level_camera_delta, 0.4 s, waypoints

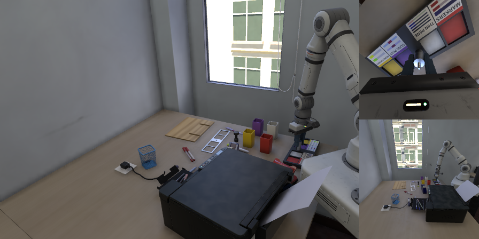R 533 728 1145, 0 100 0, -91 0 -41, 23. Base. Camera 785, -4 43 90, 100 9 0

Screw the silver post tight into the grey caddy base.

R500501500500500500515 B500500500
